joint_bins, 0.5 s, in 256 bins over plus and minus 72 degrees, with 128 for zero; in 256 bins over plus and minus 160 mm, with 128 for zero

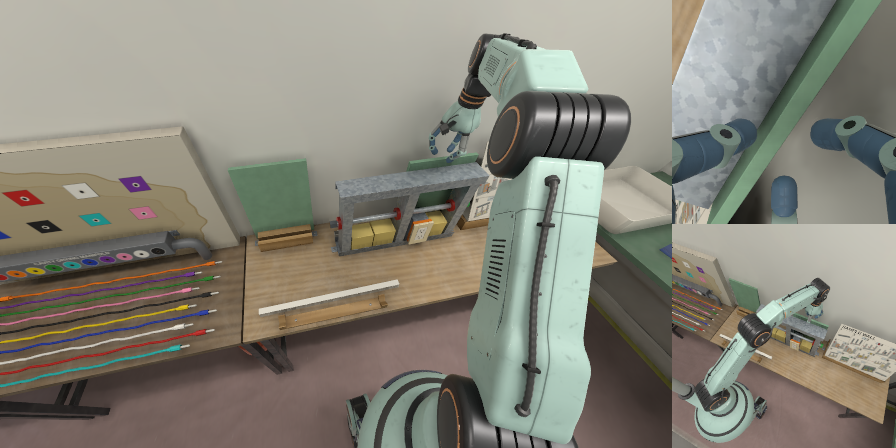R joints 25 39 53 5 79 -26, 589 -259 348, 9 1 -100, 100 1 9, 40, tips 0 -28 146, 24 14 147, -24 14 146. Torso joints 311. Base. Head -12 50. Camera 45 194 759, 63 -13 -77, -21 -98 0

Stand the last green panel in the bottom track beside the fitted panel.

128 128 122 128 134 128 73 128 128 128 128 128 128 128 128 129 128 128 128 128 128 128
